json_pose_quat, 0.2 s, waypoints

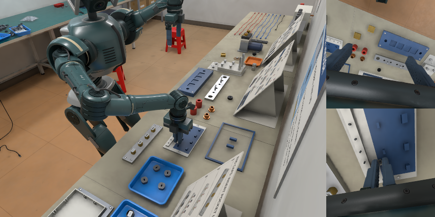R 496 -180 21, 0 1 -100, 99 -13 0, 9. L 344 172 322, 0 0 -100, 0 100 0, 110. Base. Camera 740 -846 725, -33 73 -60, 92 40 -3
{"right": {"position": [0.496, -0.180, 0.021], "rotation": [0.001, -0.751, -0.660, -0.004], "gripper": 0.009}, "left": {"position": [0.344, 0.172, 0.322], "rotation": [0.000, -0.001, 1.000, -0.001], "gripper": 0.110}, "base": [0.000, 0.000, 0.000]}

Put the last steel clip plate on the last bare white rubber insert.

{"right": {"position": [0.496, -0.180, 0.027], "gripper": 0.021}, "left": {"position": [0.344, 0.171, 0.321]}, "base": [0.000, -0.001, 0.000]}
